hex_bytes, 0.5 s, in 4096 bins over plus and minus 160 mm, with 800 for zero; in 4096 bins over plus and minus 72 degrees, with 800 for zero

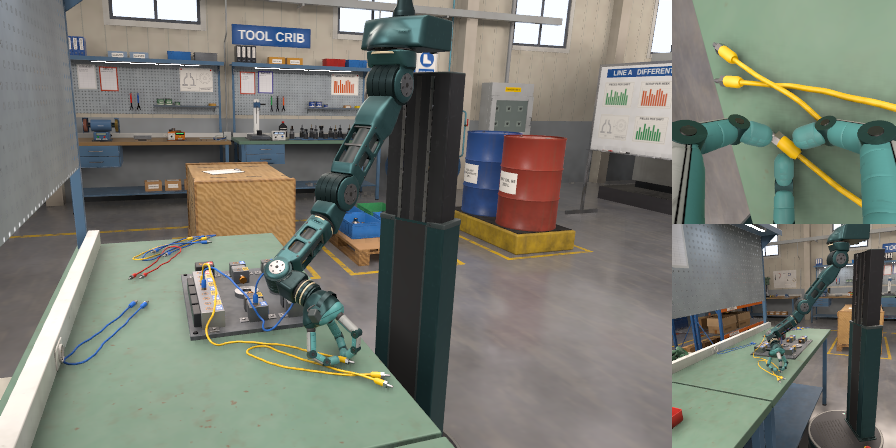R 31 556 1011, 44 84 -31, -70 54 46, 23, tips 0 -21 136, 15 9 135, -18 10 137. Base. Camera 1414, 1 24 97, 100 -2 0

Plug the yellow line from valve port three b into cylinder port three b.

8057FE802800800800EAC80083F8007BF7D27F68537D17FF800800800
